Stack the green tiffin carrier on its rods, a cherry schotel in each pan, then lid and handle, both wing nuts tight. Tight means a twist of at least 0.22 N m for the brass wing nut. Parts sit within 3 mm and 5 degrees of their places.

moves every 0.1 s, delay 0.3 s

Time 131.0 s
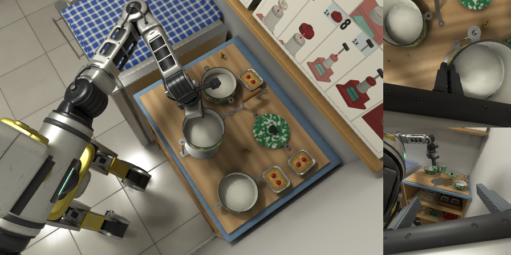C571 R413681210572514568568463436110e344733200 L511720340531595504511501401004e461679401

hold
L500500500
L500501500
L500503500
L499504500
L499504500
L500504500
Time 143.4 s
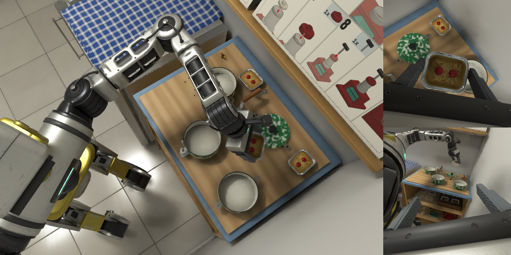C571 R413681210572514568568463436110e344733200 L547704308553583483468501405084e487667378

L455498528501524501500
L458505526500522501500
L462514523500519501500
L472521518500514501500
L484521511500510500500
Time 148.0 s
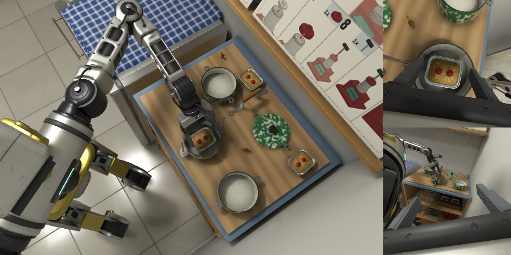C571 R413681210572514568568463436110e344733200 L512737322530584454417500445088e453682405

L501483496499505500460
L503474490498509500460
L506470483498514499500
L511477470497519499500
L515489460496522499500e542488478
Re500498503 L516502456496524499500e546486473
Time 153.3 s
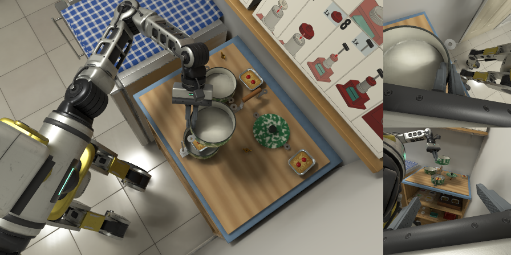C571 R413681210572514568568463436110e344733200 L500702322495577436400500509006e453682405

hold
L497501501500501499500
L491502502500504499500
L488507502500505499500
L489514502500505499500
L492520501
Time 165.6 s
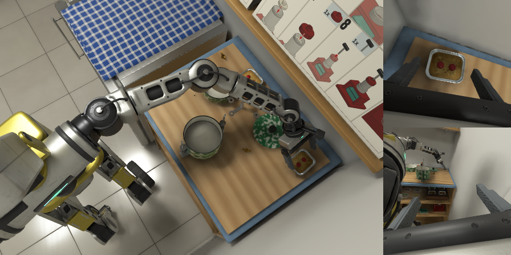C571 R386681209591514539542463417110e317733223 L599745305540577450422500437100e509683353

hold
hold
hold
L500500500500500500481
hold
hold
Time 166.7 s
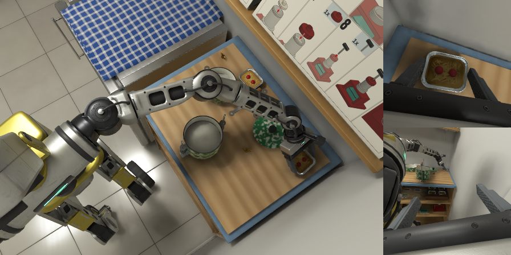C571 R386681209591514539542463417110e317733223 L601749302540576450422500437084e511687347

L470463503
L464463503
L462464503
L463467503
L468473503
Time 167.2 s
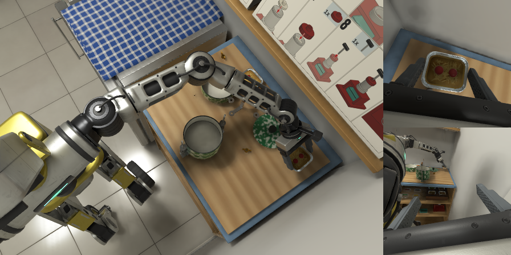C571 R386681209591514539542463417110e317733223 L590734303541576450422500437084e503679364

L476480502
L486488501
L494495500
hold
hold
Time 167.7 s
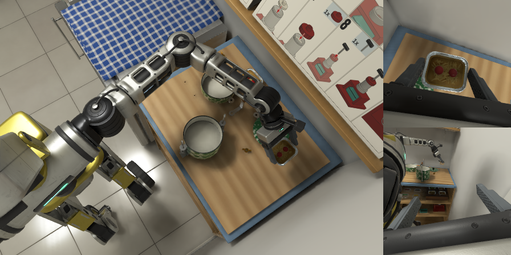C571 R386681209591514539542463417110e317733223 L575721305541576450422500437084e494680374

B500500501
B500500510
B500500525
L500500502 B500500542
R501500500 B500500555
L500500502 B500500563
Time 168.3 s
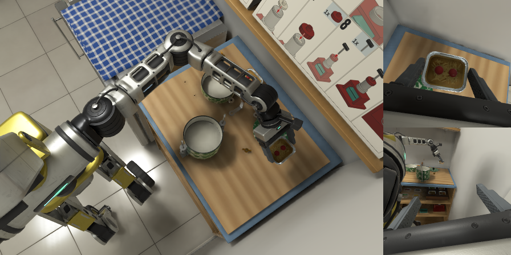C571 R387681209590514540543463418110e318733222 L573719306541577450423500436084e492680376

B500500566
B500500564
B500500557
B500500545
L500499499 B500500528
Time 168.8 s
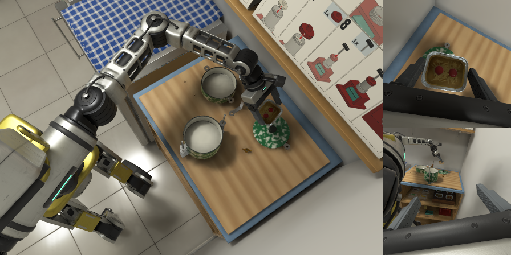C571 R403681209580514558558463428110e332732208 L566719342550577459437500422084e472681394

R499500500 B500500511
L501500498
L501500498
hold
hold
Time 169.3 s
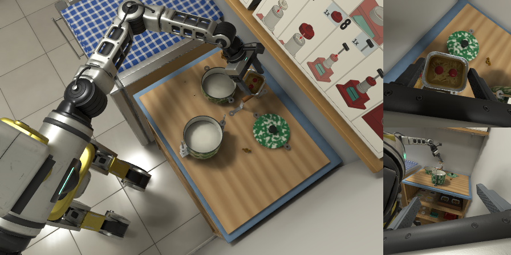C571 R414681211571514568568463437110e344732200 L556719366555576467449500414084e456681404

L496492497
L490483492
L481477483500503500500
L473475476500506500500
L467476470500510500500
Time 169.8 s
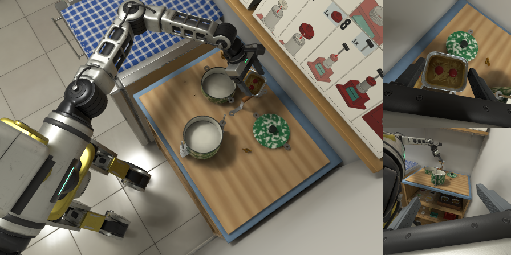C571 R414681211572514568568463437110e344733200 L556718364555577467448500414084e457680403

L463478467500513501500
L461481465500514501500
L460483464500515500500
L459487463499515500500
L459493463499514501500e496505500
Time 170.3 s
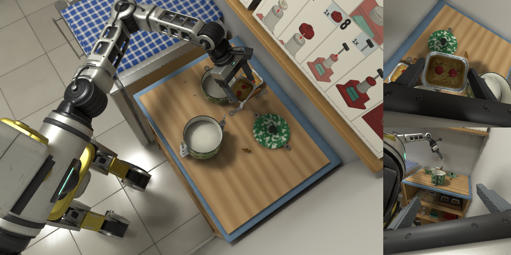C571 R414681210572514568568463437110e344733200 L541706352551577460438500422084e451681405

L462505467500513501500
L468515472500511500500
L479520482499508500500
L490519491499505501500
L497512497
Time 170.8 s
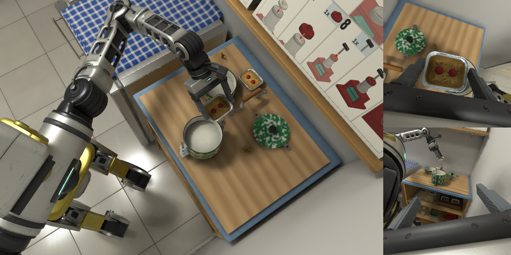C571 R414681210572514568568463437110e344733200 L520701333539577449420501440084e448683406

L499504499500501500500
hold
hold
L499494500
L497490501
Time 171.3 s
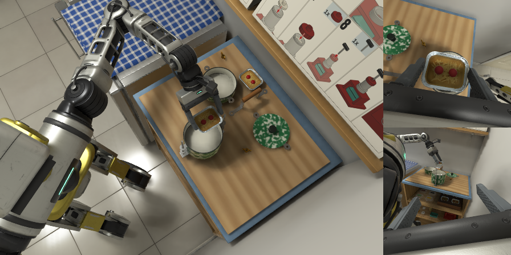C571 R414681210572514568568463437110e344733200 L515709328534577445416500446084e445684407

L492493504
L487500507
L487505507
L490507504
L495505502
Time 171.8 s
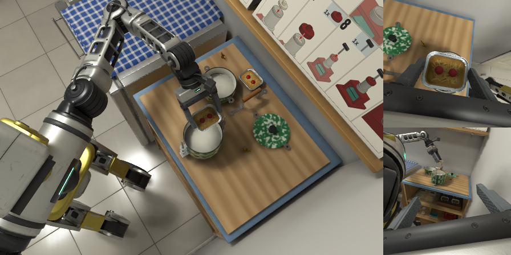C571 R414681210572514568568463437110e344733200 L513706328534576446415500447084e444684407

hold
hold
hold
L504501492
L507504484500501500500
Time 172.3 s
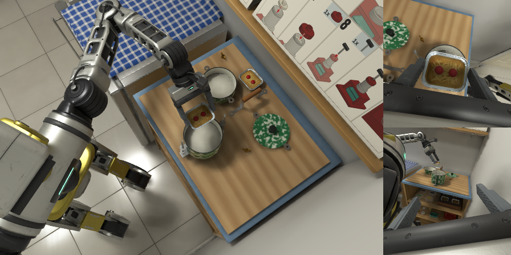C571 R414681210572514568568463437110e344733200 L509708331534576445415500447084e439685408

L508514481
L507523484500501500500
L504530490
L501533497
L499535500e498502499
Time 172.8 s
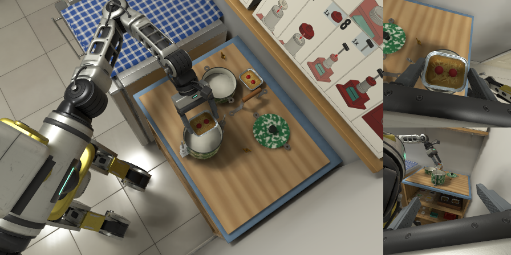C571 R414681210572514568568463437110e344733200 L511712324534577445415500448084e444683407

L500533501e499503500
L501527500
L499521500
L499511500
hold
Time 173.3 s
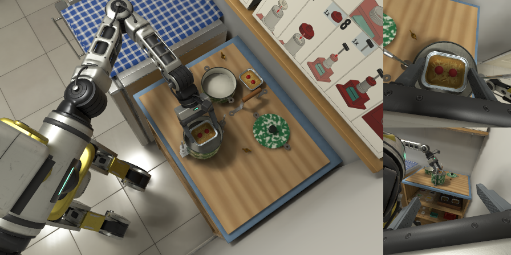C571 R414681210572514568568463437110e344733200 L512730323534576445415500448084e446683407

hold
L501502500
L501504499500499500500
L500505500
L499504500
hold
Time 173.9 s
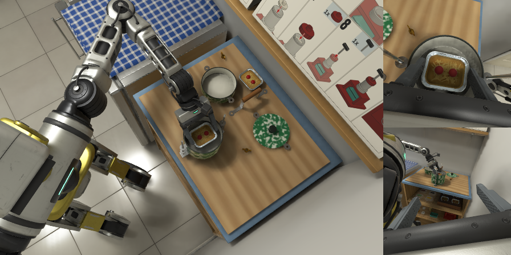C571 R414681210572514568568463437110e344733200 L512734323534576445415500448084e446683407

hold
L499503500501499501500
L498502500501499502500
L498503500
L499504500
hold
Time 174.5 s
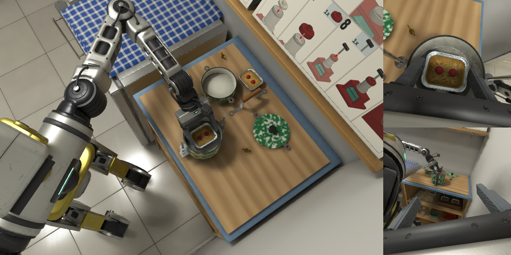C571 R413681210572514568568463437110e344733200 L512735322535576445415500447084e447683407

L499504500
hold
hold
L500500500500500500500
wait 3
L500500500500500500510
L500500500500500500504
hold
hold
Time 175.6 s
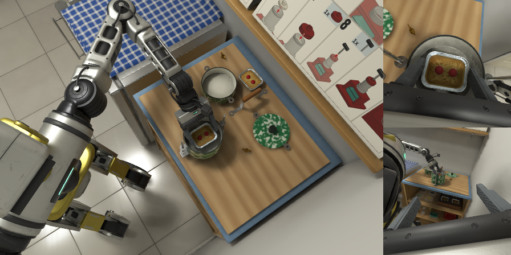C571 R414681210572514568568463437110e344733200 L512735322535576446416500446084e447683407

L500499500
L499495500500500501500
L499490500
L499484500
L500481499
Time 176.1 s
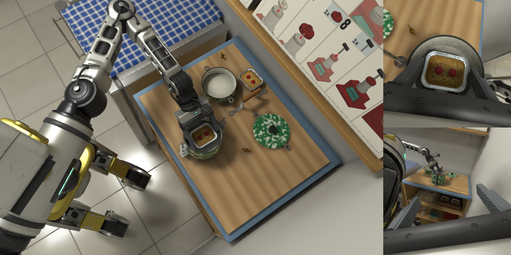C571 R414681210572514568568463437110e344733200 L512734322534577446416500446088e447683407

L500483499
L500488500
L500494500
hold
hold
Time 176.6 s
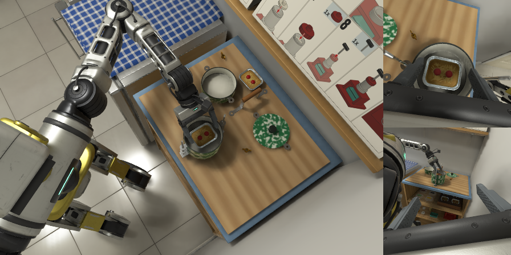C571 R414681210572514568568463437110e344733200 L512726322534577446416499446088e446683407

hold
L501493506501498500460
L502486514501494500460
L504483526500487500460
L506485538499480500485e471508504
L507491548500474500500e467510503
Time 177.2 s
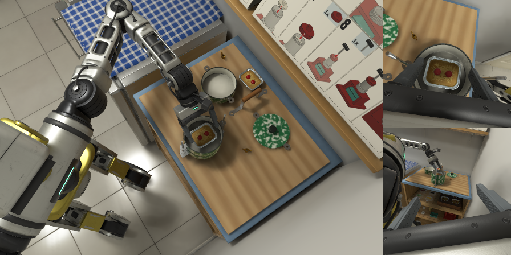C571 R414681210572514568568463437110e344733200 L512724323534577446416500445077e445683407

L507497552500470500500e466508502
L507504552500468499500e469506500
L506512551500468499500
L505522543500472500500
L503529532501477500500
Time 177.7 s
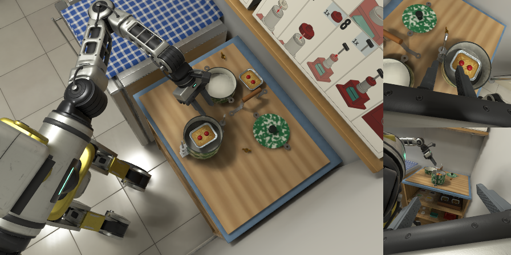C571 R414681210572514568568463437110e344733200 L515718344552577463443499418034e430686409

L502527519501483500500
L500521509500489500500
L500511503
hold
hold
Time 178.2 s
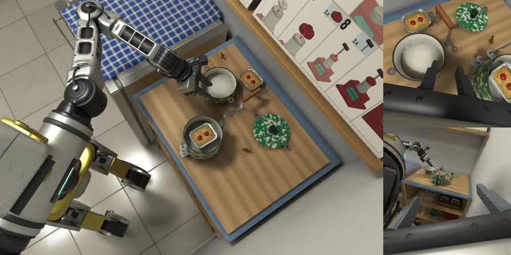C571 R414681210572514568568463437110e344732200 L517729364564577491487500401034e422687408

hold
L505507499
L511516498
L517524498e522502500
L519527498500499500500
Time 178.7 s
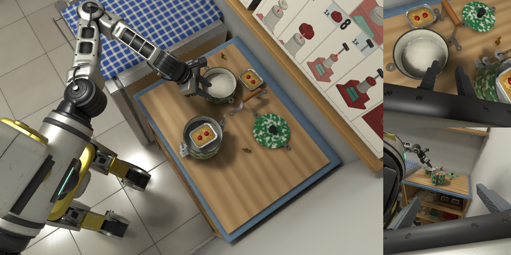C571 R414681210572514568568463437110e344732200 L517732365564576494491500400034e422687408

L517525498
L513521499
L510517499
L508513499
L505507500
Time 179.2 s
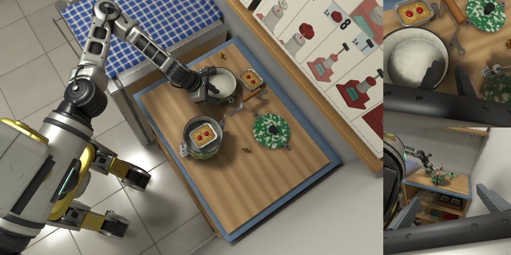C571 R414681210572514568568463437110e344732200 L527746364564577494492500400034e435686408

hold
L500500500
hold
L500500500500500500466
hold
hold
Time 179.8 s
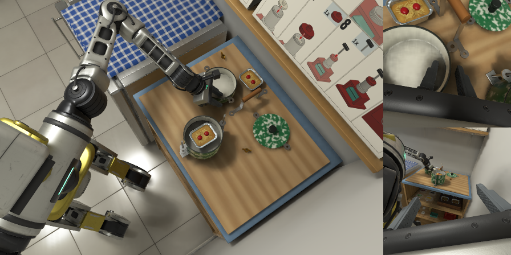C571 R414681210572514568568463437110e344733200 L529749363564576494492500400034e439686408

hold
L500499500
L499491499
L500479499500501500500
L499465498501507500500
L498455496501515500500e485502501
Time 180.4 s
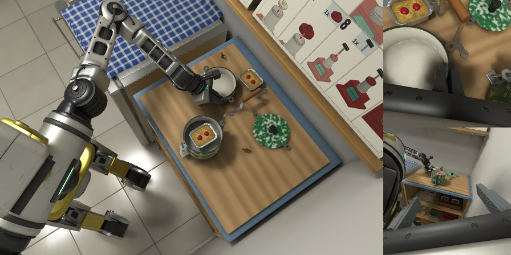C571 R414681210572514568568463437110e344733200 L529749363564577494492500400006e439686408

L497450493501523500500e486503501
L496448491500528500500e493501500
L494448488500531499500e499501500
L491449484500533499500e509501499
L488453480500535499500e515502499
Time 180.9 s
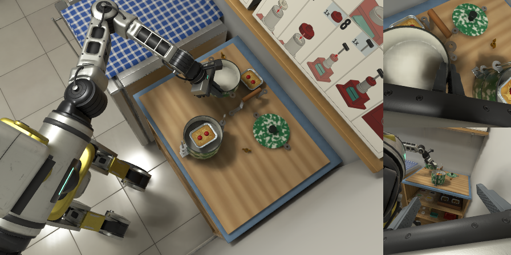C571 R414681211572514568568463437110e344733200 L528731362561577482472500404006e433686409

L484458476500535500500
L480465471500534500500
L475473465500534500500
L471485460500534499500
L468495457500532500500
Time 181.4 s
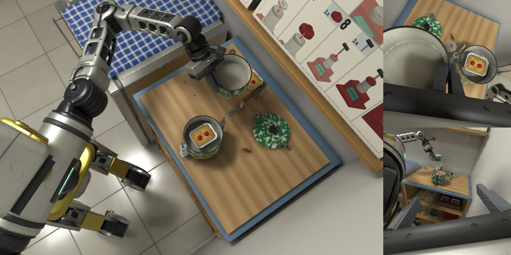C571 R414681210572514568568463437110e344732200 L522705353540577450422500437006e438686408

L469505458500528500500
L472510463500524500500
L478510472500517500500
L485508481500510500500
L493504490500505500500
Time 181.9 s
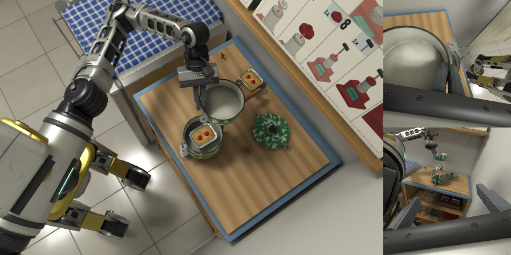C571 R414681210572514568568463437110e344732200 L507699332506577436400500491006e449682406

L498501497
hold
hold
L494502500500501499500
L488506500
